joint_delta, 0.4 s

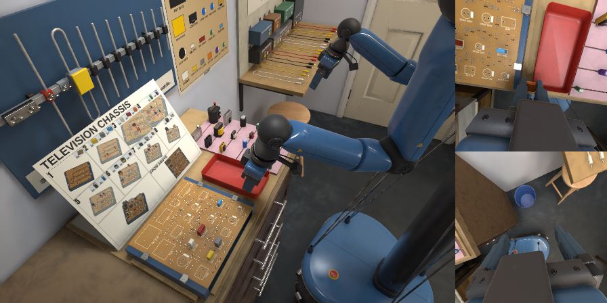R joints -10 -3 122 -3 -102 9, 456 -159 117, 30 0 -96, 0 -100 0, 94. L joints 42 -6 120 8 -102 -28, 363 431 93, 25 4 -97, 20 -98 1, 19. Torso joints 811. Base. Camera 64 842 707, 49 -53 -69, -76 -64 -4

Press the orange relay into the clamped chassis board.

L625589399522495382481 B500500500
